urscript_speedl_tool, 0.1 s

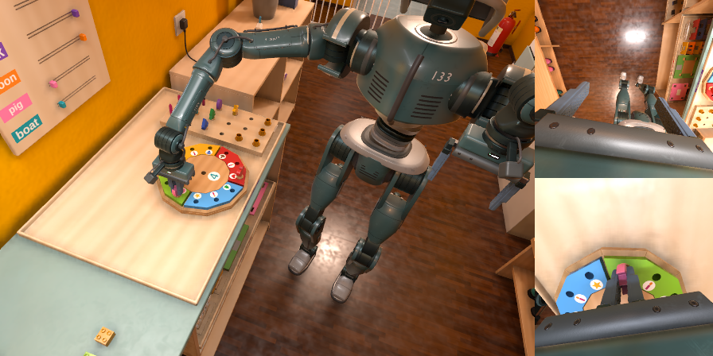R -199 846 675, 0 100 1, -94 -1 33, 11. L 429 473 426, 0 100 0, -83 0 55, 110. Base. Camera 911, 7 75 66, 100 -10 0

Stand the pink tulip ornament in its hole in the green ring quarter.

speedl(in_tool([0.000, 0.000, 0.000, 0.00, 0.00, 0.00]), a=5) # right
rq_move(204) # right
speedl(in_tool([0.000, 0.000, 0.000, 0.00, 0.00, 0.00]), a=5) # left
rq_move(0) # left
set_base([0.000, 0.000, 0.00])
